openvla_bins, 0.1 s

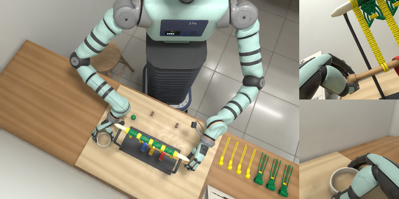R -228 200 1062, 0 91 42, -100 4 -9, 67, tips 13 -1 105, 17 78 105, 4 81 105. L 161 275 917, -54 62 57, 13 -60 79, 17, tips 12 -24 104, 18 -54 105, 3 -55 105. Base. Camera 1895, 0 -30 -95

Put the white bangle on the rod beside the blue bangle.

128 128 128 128 128 128 163 128 128 128 128 128 128 128 127 128 128 128 128 128 128 128 8 128 128 128 128 128 128 128 128 128 128 128 128
